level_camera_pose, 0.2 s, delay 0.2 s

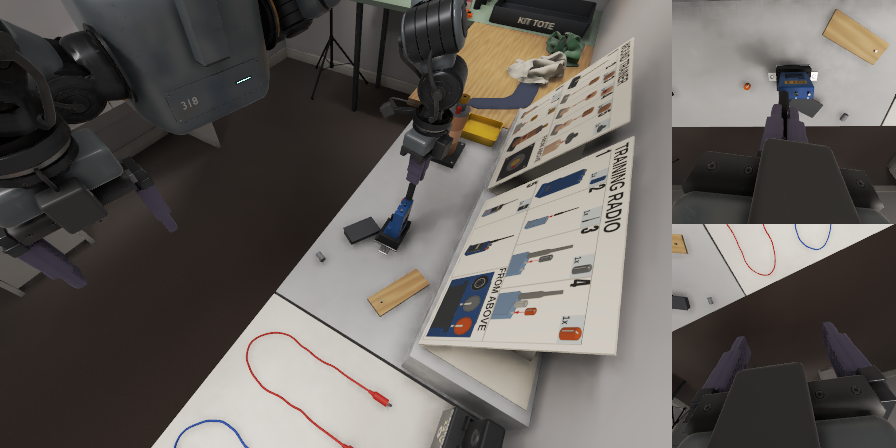R -244 288 189, 0 100 0, -71 0 -71, 94. L 175 460 483, 0 100 0, -69 0 -73, 8. Base. Camera 673, 0 80 60, 100 0 0
R439572297500600500429500429094 L544615371500600500431500427008 B500500500

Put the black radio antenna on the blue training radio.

L544616371500600500431500427001
